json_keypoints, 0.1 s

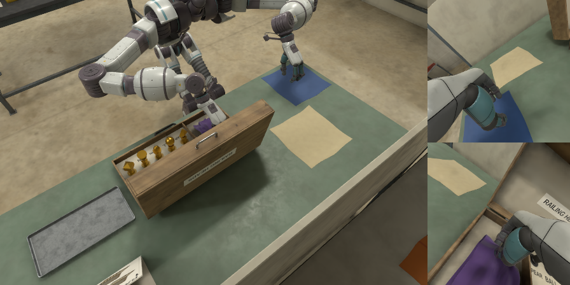R 720 -288 39, 0 0 -100, 100 1 0, 0, tips 20 49 151, 30 70 154, 5 68 154. L 701 172 117, 0 -1 -100, -100 0 0, 42, tips 21 -27 153, 30 -89 155, 5 -89 154. Base. Camera 1421 -769 1056, -51 33 -79, 58 81 -4
{"right": {"points": [719.6, -287.7, 158.6, 709.8, -288.0, 38.6, 729.8, -287.7, 38.7], "thumb": [19.6, 48.5, 151.2], "index": [29.5, 69.5, 153.7], "middle": [5.4, 68.0, 153.6]}, "left": {"points": [701.7, 172.7, 236.6, 670.2, 171.8, 116.8, 731.9, 172.0, 116.5], "thumb": [21.2, -26.8, 153.1], "index": [29.7, -88.9, 154.8], "middle": [5.4, -89.0, 154.3]}, "base": [0.0, 0.0, 0.000]}

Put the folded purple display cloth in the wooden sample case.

{"right": {"points": [722.4, -287.9, 158.6, 712.7, -288.2, 38.6, 732.7, -287.9, 38.7], "thumb": [23.6, 62.5, 146.2], "index": [29.5, 59.5, 149.7], "middle": [6.5, 65.0, 151.6]}, "left": {"points": [702.0, 172.6, 236.4, 670.6, 171.8, 116.6, 732.1, 172.0, 116.3], "thumb": [21.3, -26.6, 153.1], "index": [29.7, -88.4, 154.8], "middle": [5.5, -88.4, 154.3]}, "base": [0.0, -0.1, 0.000]}
